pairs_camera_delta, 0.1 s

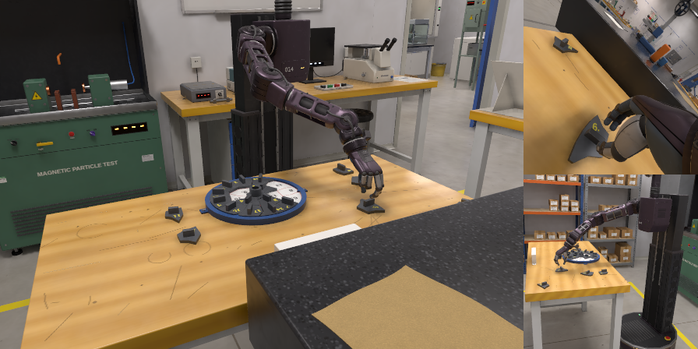R 296 48 1076, 1 93 36, 50 31 -81, 25, tips 13 20 105, 20 58 105, 6 58 105, -9 34 55, -18 33 50. Base. Camera 497, -3 -93 -36

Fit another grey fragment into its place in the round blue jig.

position x=+0 y=+3 z=+1 rotation rx=-0.1 ry=-0.1 rz=+0.0 grip=-1 thumb thumb_x=+0 thumb_y=+0 thumb_z=+0 middle middle_x=+0 middle_y=-1 middle_z=+0 ring ring_x=+0 ring_y=+1 ring_z=+0 little little_x=+0 little_y=+0 little_z=+0 | base forward=+0 left=+0 turn_left=+0.0
